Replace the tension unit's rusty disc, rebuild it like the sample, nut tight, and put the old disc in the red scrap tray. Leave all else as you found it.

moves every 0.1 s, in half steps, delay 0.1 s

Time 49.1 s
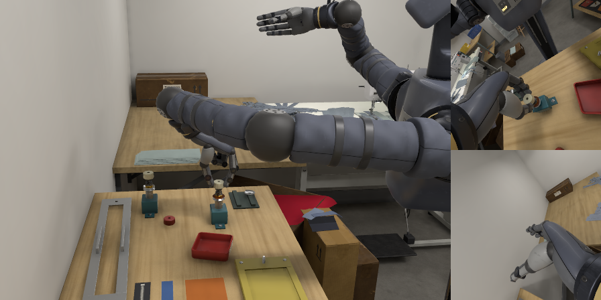C519 R529521586404517479480504598096t515488623i521606624m504606625r487607622l472604602e612550633 L497610505500600500408500460017t514470624i524438625m506438625r490460559l479460554e521561438

L500500500502396501500
L500498500502394501500e523482396
L500498500500394500500r499499499l500499498
L500500500500398500500e532454426
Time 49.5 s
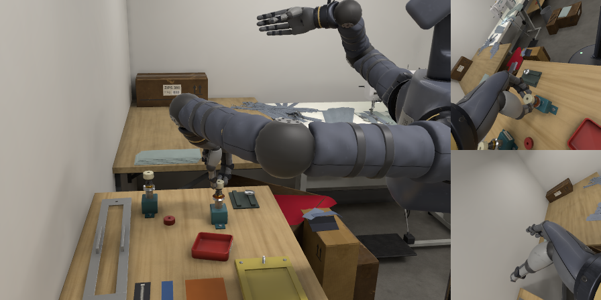C519 R529521586404517479480504598096t515488623i521606624m504606625r487607622l472604602e612550633 L497610505500600499465499406017t514470624i524438625m506438625r490459557l478459552e526557416

L502500501502410501500e529440453
L500498500502418501500r500498499e527426476
L500498500502426501500
L500500500500434500500
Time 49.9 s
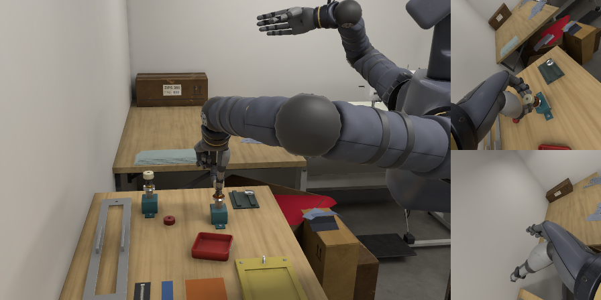C519 R529521586404517479480504598096t515488623i521606624m504606625r487607622l472604602e612550633 L497610505500600500528500404017t513470624i524438625m506438625r490457556l478458551e532542409

L500498500500438500500e521418531
L500500500500438500500e518432534
L502500501500436500500e503478522
L500500500500434500500e487516513
